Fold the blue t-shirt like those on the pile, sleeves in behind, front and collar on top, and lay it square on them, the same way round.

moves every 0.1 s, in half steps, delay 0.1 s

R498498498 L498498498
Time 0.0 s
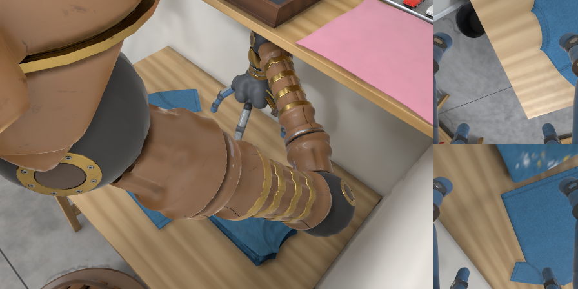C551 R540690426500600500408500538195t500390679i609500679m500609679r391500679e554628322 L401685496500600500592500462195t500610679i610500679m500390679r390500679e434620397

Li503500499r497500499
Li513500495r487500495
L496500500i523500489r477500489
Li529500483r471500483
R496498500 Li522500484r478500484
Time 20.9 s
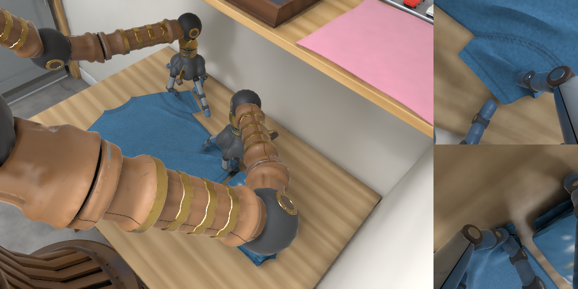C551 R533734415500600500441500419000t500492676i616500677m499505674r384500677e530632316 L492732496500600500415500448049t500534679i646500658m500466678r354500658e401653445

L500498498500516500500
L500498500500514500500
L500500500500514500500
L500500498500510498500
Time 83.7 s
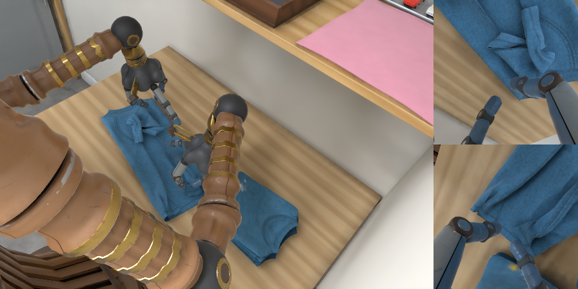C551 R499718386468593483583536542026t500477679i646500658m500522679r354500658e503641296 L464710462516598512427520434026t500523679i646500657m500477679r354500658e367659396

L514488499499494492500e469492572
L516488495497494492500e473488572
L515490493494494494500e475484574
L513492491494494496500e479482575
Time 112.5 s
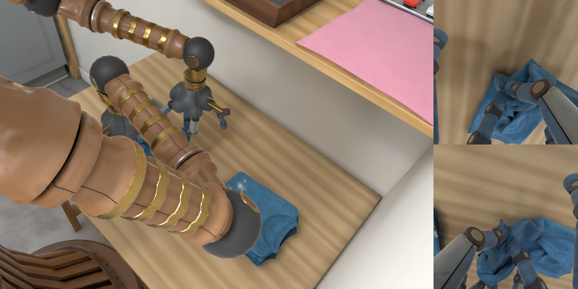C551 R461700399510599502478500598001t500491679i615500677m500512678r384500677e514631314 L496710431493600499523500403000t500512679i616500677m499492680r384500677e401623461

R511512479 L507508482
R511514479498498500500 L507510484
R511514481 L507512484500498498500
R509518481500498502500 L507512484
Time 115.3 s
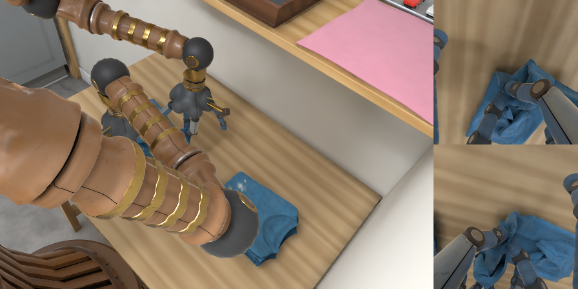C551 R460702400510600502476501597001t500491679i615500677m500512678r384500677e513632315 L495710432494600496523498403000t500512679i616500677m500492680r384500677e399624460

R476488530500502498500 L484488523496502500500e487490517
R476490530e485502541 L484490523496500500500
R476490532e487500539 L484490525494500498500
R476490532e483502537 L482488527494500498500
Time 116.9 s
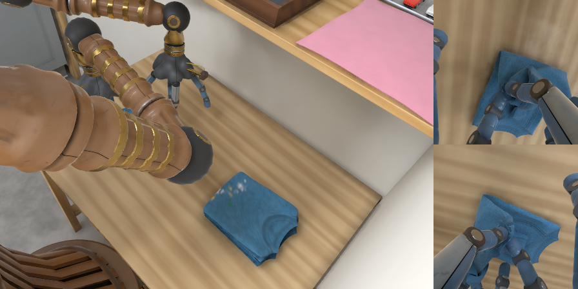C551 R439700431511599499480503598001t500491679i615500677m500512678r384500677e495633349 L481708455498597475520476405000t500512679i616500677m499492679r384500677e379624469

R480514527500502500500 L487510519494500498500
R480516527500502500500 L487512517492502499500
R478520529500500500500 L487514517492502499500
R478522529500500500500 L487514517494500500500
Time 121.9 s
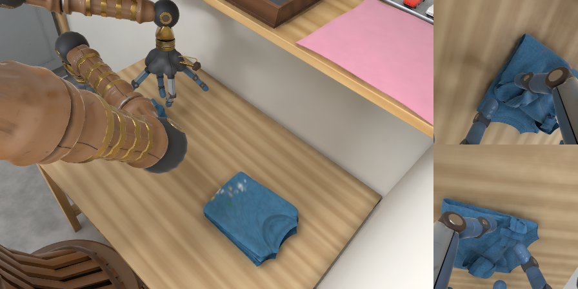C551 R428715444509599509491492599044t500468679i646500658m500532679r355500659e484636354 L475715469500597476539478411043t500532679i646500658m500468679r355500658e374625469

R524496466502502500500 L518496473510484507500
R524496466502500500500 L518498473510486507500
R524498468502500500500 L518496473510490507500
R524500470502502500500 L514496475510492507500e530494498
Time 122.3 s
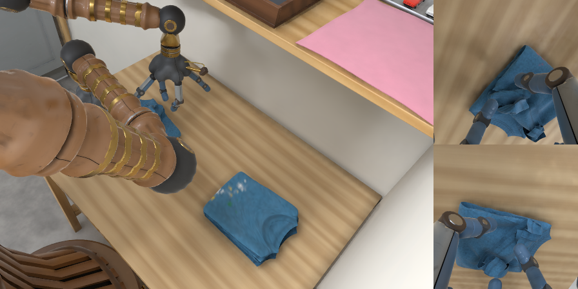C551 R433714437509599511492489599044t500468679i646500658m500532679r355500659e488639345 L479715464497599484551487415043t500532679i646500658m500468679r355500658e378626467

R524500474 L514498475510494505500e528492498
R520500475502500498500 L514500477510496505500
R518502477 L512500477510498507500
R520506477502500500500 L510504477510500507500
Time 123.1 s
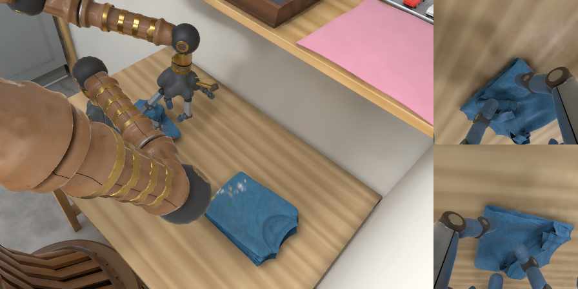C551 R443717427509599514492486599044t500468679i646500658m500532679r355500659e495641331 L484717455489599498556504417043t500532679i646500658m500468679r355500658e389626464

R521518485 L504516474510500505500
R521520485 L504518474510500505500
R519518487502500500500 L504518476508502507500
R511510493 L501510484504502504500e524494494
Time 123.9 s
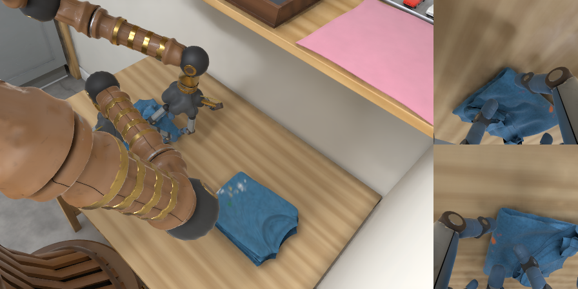C551 R449723423509598516492484598044t500468679i646500658m500532679r355500659e498641325 L485723448483598507555516418043t500532679i646500658m500468679r355500658e398626459

L498498498
R498504496 L498504496
R500514494 L498514496
R500520494 L498520498
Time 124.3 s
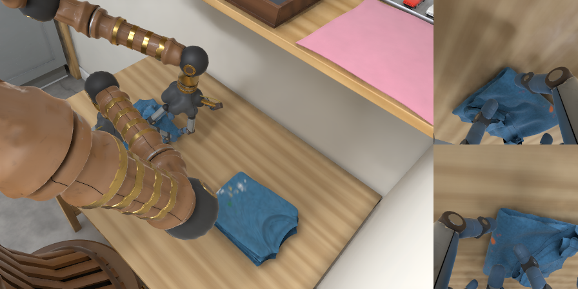C551 R449723423509598516492485598044t500468679i646500658m500532679r355500659e498641325 L485723448483598507555515418043t500532679i646500658m500468679r355500658e398626459

R500520496 L498520498
R502518496 L498518496
R500516496 L498516496
R498514496 L498514498
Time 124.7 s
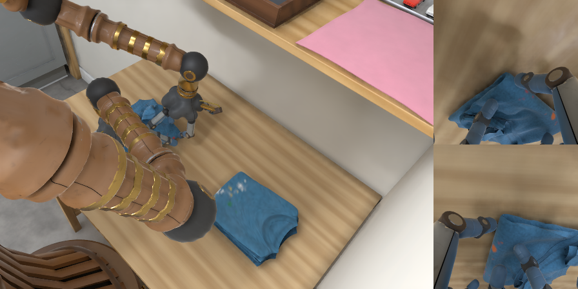C551 R449728423509598516492485598044t500468679i646500658m500532679r355500659e497642324 L485728447482598507555516418043t500532679i646500658m500468679r355500658e399627457

R500514496 L498512500
R500512496 L498510498
R498510498 L498508498
R498508498 L498508498
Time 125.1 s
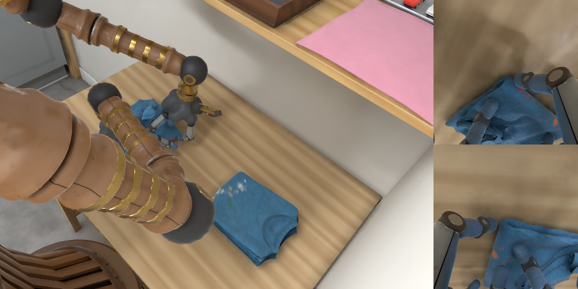C551 R450731422509598516492485598044t500468679i646500658m500532679r355500659e497642324 L485731447483598507555516418043t500532679i646500658m500469679r355500658e399628456

R498508498 L498508498
R500506498 L498506498
R500504498 L498504498
R498504498 L498502498
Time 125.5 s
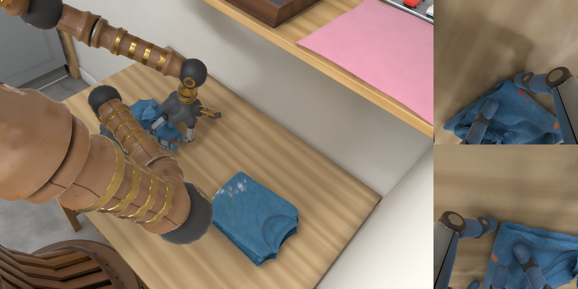C551 R449733422509598516492484598044t500468679i646500658m500532679r355500659e496643323 L485733447483598507555516418043t500532679i646500658m500469679r355500658e399629455

R498502498
hold
Rm500500501 Lm500499500
hold
R498500500t500504500m500495500 L498500500t500495500m500505500
R498500502m500494500 L498500502m500505500
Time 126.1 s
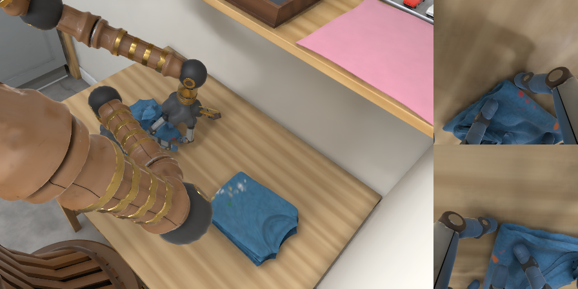C551 R449733422509598516492485598043t500469678i646500658m500532679r355500659e496643323 L485733447483598507555516418043t500532679i646500658m500468679r355500658e399629455

R498500504t500504501m500494500 L496500504t500495500m500505500
R498500504t500504501m500494500 L496498504t500495500m500505500e504494506
R496500504t500504500m500494499 L496498502t500495500m500505500
R496500504t500505500m501494500 L496498504t500495500m500505500
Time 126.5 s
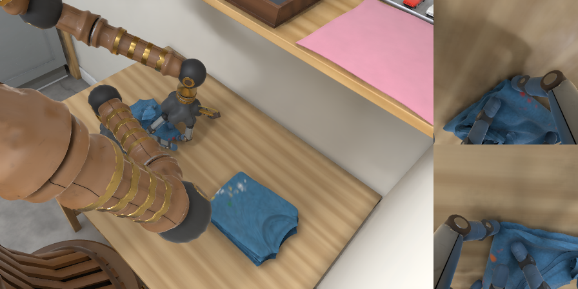C551 R449733423509598516492484598031t500475679i646500658m499526680r355500659e495643324 L484733448483598507555516418030t500524679i646500658m500475679r355500658e399629456

R498500504t500506500m501494500 L496500504t500495500m500505500
R498500504t500505500m501494500 L496500504t500495500m500505500
Rt500506499m501493499 L496500504t500495500m501506500
R498502502t500506499m501493499e501496512 L496500504t500494500m501506500
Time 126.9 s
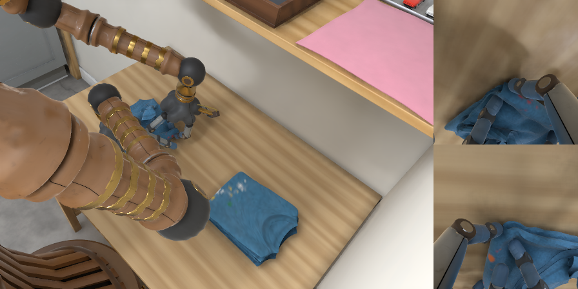C551 R449733425509598516492484598019t500481679i646500658m499520680r355500659e495643325 L484733449483598507555516418019t500519679i646500658m499480679r355500658e398629456

R496502504t500505500m501493499 L496500502t500494499m501506499
R496502504t500505500m501493499 L496500504t500494499m501507499
Rt500505500m501493499 L496502504t500493499m500507499
R498502500t500506499m501499499 L496502502t500497499m500503499
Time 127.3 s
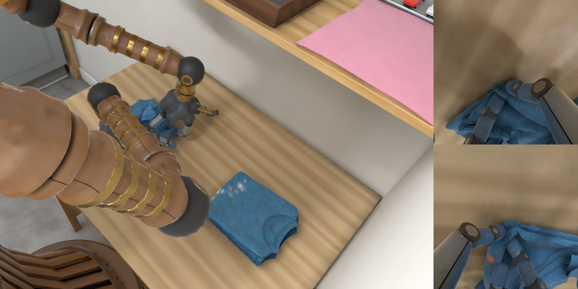C551 R448733426509598516492484598008t500486679i646500658m499514680r355500659e495643327 L483733450483598507555516418009t500514680i646500658m500485680r355500658e398628457

R498502500t500506499 Lt500495497i499500501m501508496r501500501
Rt500507499 L498502500t500491495i494500505m501513493r506500505
Rt500507499 Lt500489494i492500506m500516491r508500506
Rt500503498m502495498 Li492500506r508500506
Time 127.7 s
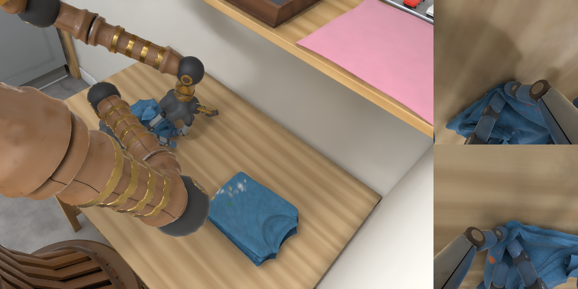C551 R448733426509598516492484598005t500491680i646500658m498516680r355500659e495643327 L483733450483598507555516418003t500511679i642500660m500488679r358500661e398629457

Rt500507496i497500503m501489495r501500501 Li492500506r508500506
Rt500510494i492500506m501484492r505500504 Li492500505r508500505
Rt500511493m501483491r509500508 Li492500505r508500505
Ri492500506 Li492500505r508500505
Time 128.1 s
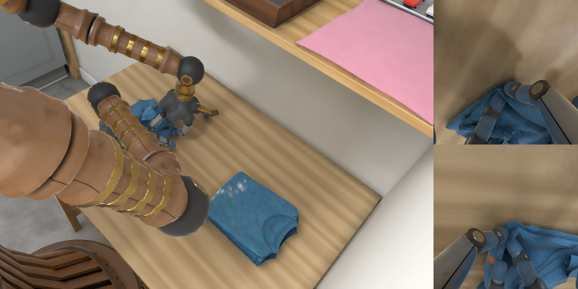C551 R448733426509598516492484598002t500492680i640500662m499514679r359500662e494643327 L483733450483598507555516418003t500511679i632500668m499488679r368500668e398629457

Ri492500506r508500506 Li492500504r508500505
Ri492500505r508500506 Li493500504r508500505
Rt500511494i492500505r508500505 Li494500504r509500504
Ri492500505 Li495500503r508500504
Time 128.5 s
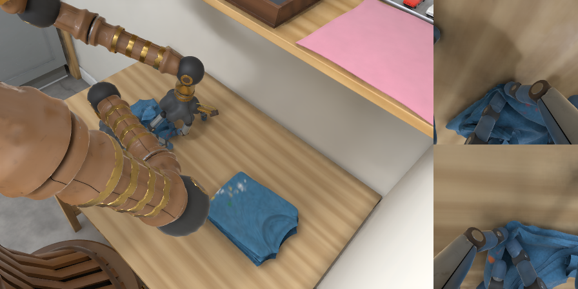C551 R448733426509598516492484598002t500492679i630500669m499513679r368500669e494643327 L483733450483598507555516418003t500511679i623500673m499488679r378500674e397629457

Ri492500505 Li494500503
Ri491500505r505500503 Li494500503
Ri492500504r506500503
Ri493500503r506500503
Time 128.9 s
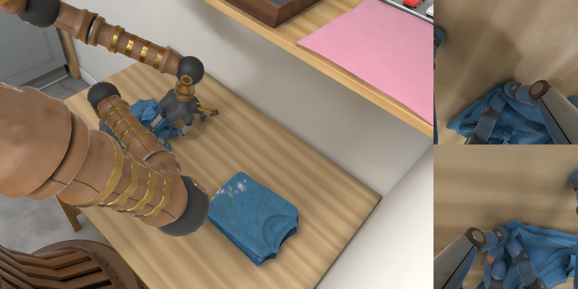C551 R448733426509598516492484598002t500492679i622500674m499513679r375500673e494643327 L483733451483598507555516418003t500511679i619500675m499488679r384500677e397629457

Rr504500502 L496500500
R500500498r504500502
R500496498 L498496500
R498494500r503500501 L498494498
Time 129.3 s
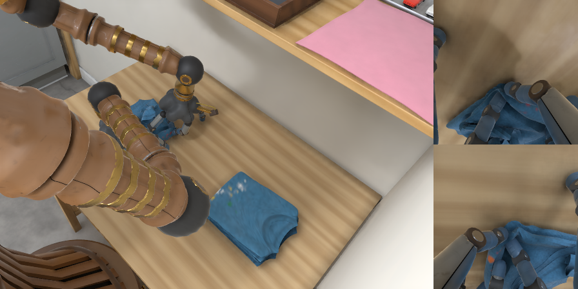C551 R448733426509598516492484598002t500492679i617500676m499513679r381500676e495643327 L483733451483598507555516418003t500511679i618500676m499488679r384500677e397629457

R498492500 L498492498
R498490498r502500501 L498488498498500500500
R500486498 L498484500
R500484498 L498484500498500498500
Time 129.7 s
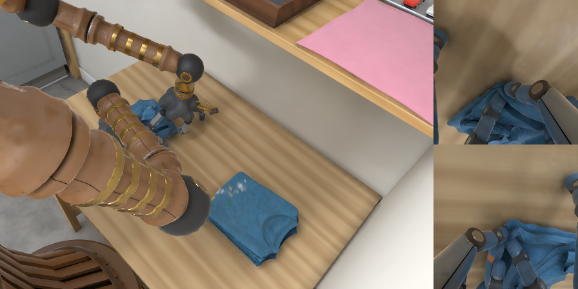C551 R448731426509598516492484598002t500492679i616500677m499513679r384500677e495642327 L483731451483598506555515418003t500511679i616500677m499488679r384500677e396629457

R498482498r501500500 L498482500498500498500
R498478498 L498478498496500498500
R498472498500498498500 L498472498494502494500e485492515
R494468498 L496466498491504491500
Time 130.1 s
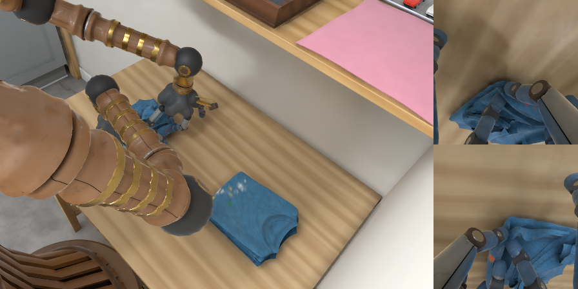C551 R448727426509598516492484598002t500492679i616500677m499513679r385500677e496642327 L483727450485599504555511417003t500511679i616500677m499488679r384500677e394628459

R492464497500496498500 L494462498489506489500
R494460498500494496500 L492460497487506489500
R496468498 L494466498489506491500
R498484498
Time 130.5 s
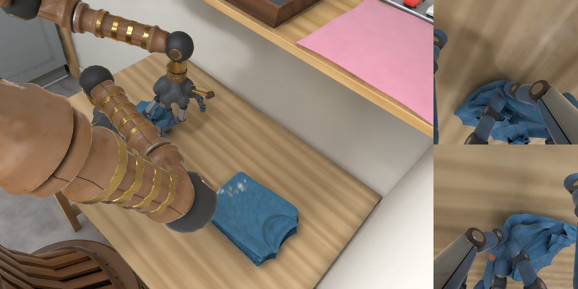C551 R447719426510598517488484598002t500492679i616500677m499513679r385500677e498640328 L482719450494600496552500414003t500511679i616500677m499488679r384500677e385628463

L500498498498500500500
hold
hold
L498498498
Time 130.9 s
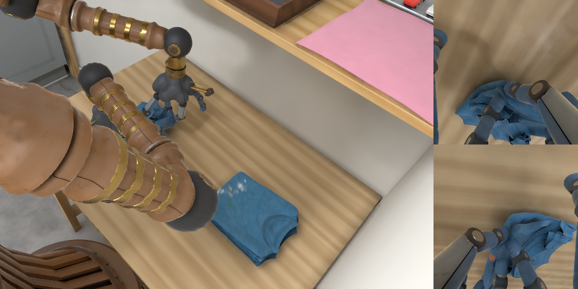C551 R447718426511598517488484598002t500492679i616500677m499513679r385500677e498640328 L482718450494600494551498414003t500511679i616500677m499488679r384500677e383628463

hold
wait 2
R496480498500498498500 L496478498492504493500
R494460496500494498500e515488513 L494458496485506487500e463498515
R492452495500494498500e517486513 L492452497483506485500m501514492e461496515
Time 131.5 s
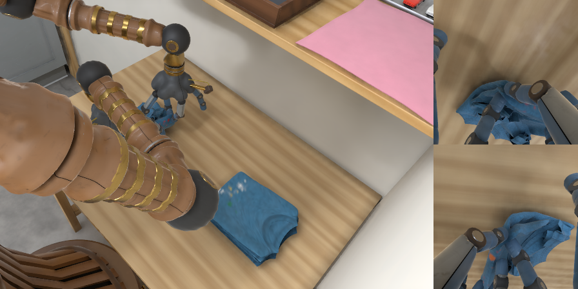C551 R446715426511598517487484598002t500492679i616500677m499513679r385500677e498640329 L482715450498600490549493413003t500511679i616500677m499488679r384500677e381628464

R494454496500494498500e513488511 L492456497483506487500e465498510
R496454494500494498500e513488511 L496454498481506487500e468500506
R497454492500494498500 L498452496481508487500e472500504
R499452492500492498500 L498452496479508487500e474500504
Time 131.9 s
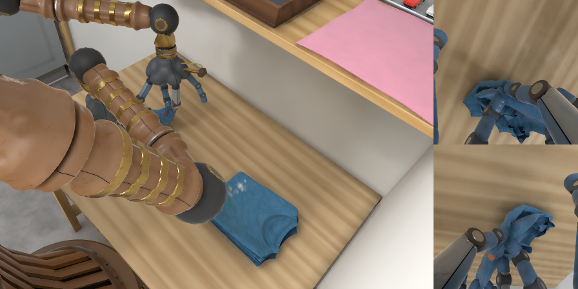C551 R445704425512598518482484597002t500492679i616500677m498513679r385500677e502637330 L481704449508597477543476413003t500511679i616500677m499489678r384500677e372628466

R499450492500492498500 L496452494479508485500e476502502
R497452492498492498500 L496452494479506485500e478502500
R497454492498492498500 L498454494477506486500
R499454492500492498500 L498456494477506488500
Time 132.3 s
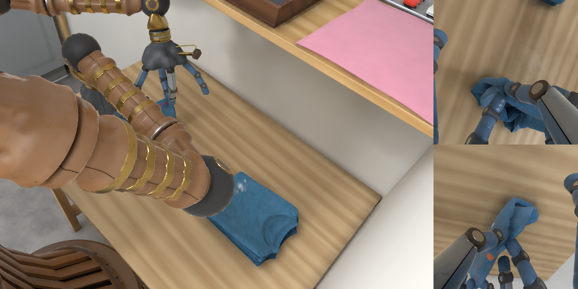C551 R445694424512598519475485596002t500492679i616500677m498513679r385500677e505634333 L481694448517591462534458416002t500511679i616500677m499489678r384500677e365629467

R501456492500494498500 L499458492479506489500
R501458492500494498500 L500460494479504489500
R499460492500494498500 L500462494481502489500
R501464492500496498500 L501464492481502489500
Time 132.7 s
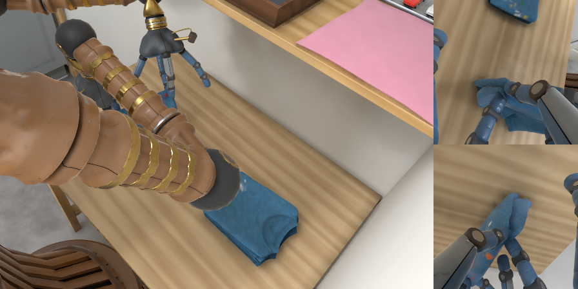C551 R445684422512597520470485594002t500492679i616500677m498513679r385500677e507632334 L481684446523581447527442423002t500511679i616500677m499489678r384500677e362630465

R501466492502496498500 L501466492481502489500e498502498
R501466492502496498500 L500468494483502491500
R501468490500496498500 L500468494485502491500
R501470490500496500500 L501472492485502491500
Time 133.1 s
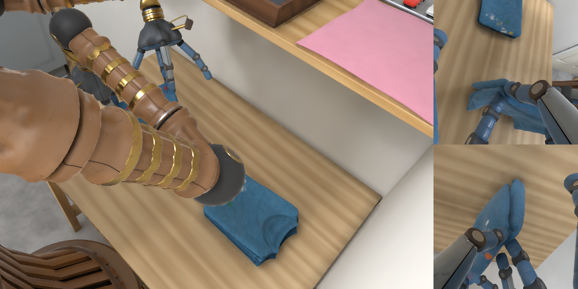C551 R445677421513597521467484593002t500492679i616500677m498513679r385500677e509630336 L481677445529571436520430431002t500511679i616500677m499489678r384500677e360631464

R503472490 L501472492485502491500
R503472492502498498500 L503474492484502493500
R503474492502496498500e514486507 L503478492486502493500
R503478492e519478509 L501478492486502493500
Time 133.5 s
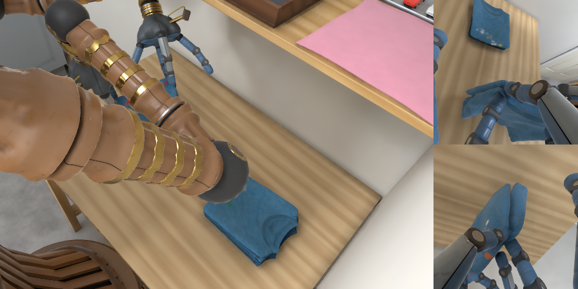C551 R445671420513597522465483592002t500492679i616500677m498513679r385500677e511628336 L482670444532562428515422440002t500511679i616500677m499489678r384500677e360633462

R501480492500498500500e521474511 L501480492488500493500
R501482492e521474511 L502482494490500495500
R503484492500498498500e519476511 L500486494490500495500
Re514484507 L500490496
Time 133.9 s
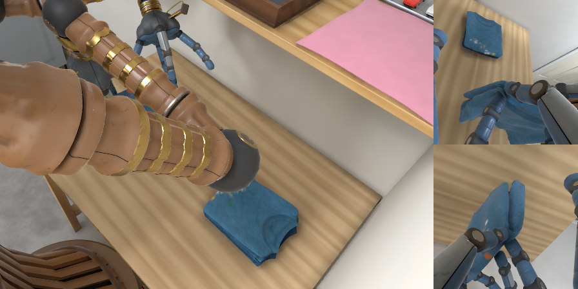C551 R446666419513597523463483592002t500492679i616500677m498513679r385500677e515623339 L482666443534554423511416446002t500511679i616500677m499489678r384500677e360634461

R500496496 L500496496
hold
hold
hold
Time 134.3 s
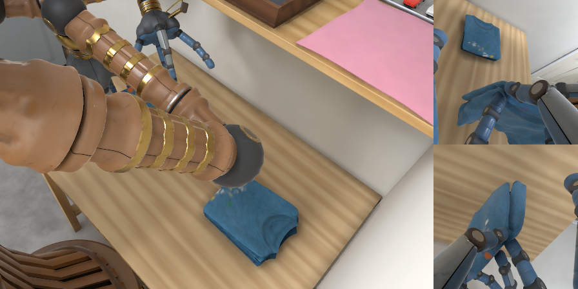C551 R446666419513596523463484591002t500492679i616500677m498513679r385500677e516621340 L482666443535552422510415448002t500511679i616500677m499489678r384500677e360634460

hold
L500498496
L500498494
hold
R500498498502500500500
